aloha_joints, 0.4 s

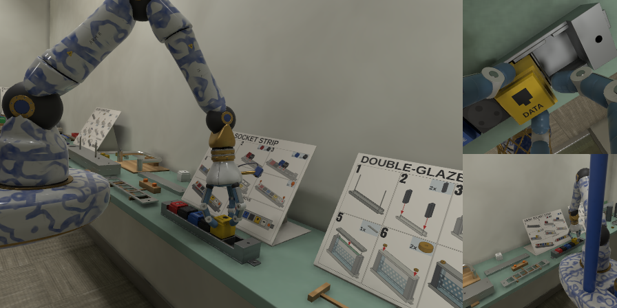R joints 21 33 0 114 -21 26 135, 468 -203 68, 7 -20 -98, -75 -65 8, 40, tips 0 -33 147, 18 10 143, -27 16 147. Torso joints 542. Base. Camera 92 -789 338, 53 84 -15, 85 -52 10
[0.370, 0.571, -0.005, 1.997, -0.363, 0.460, 2.361, 0.28, 0.000, -0.033, 0.147, 0.018, 0.010, 0.143, -0.027, 0.016, 0.147, 0.542, 0.000, 0.000, 0.000]

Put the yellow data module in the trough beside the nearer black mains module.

[0.356, 0.605, -0.021, 1.998, -0.370, 0.424, 2.373, 0.18, 0.001, -0.023, 0.144, 0.018, 0.011, 0.143, -0.021, 0.004, 0.142, 0.542, 0.000, 0.000, 0.000]
